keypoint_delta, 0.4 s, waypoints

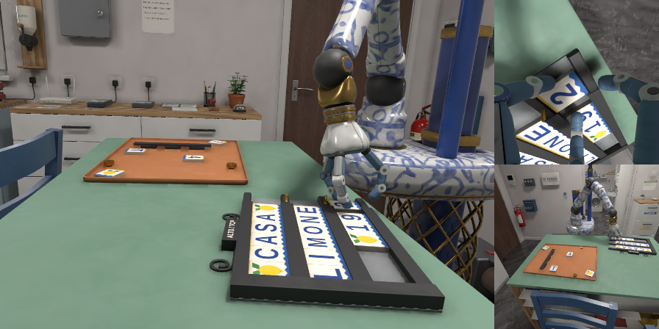R 212 233 694, 20 96 -20, 46 -28 -84, 61, tips 0 -38 140, 33 19 141, -33 19 141. Base. Camera 259, 1 24 97, 100 -4 0

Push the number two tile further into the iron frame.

R497499437497502505501500497t500499501i500500500m500500500 B500500500
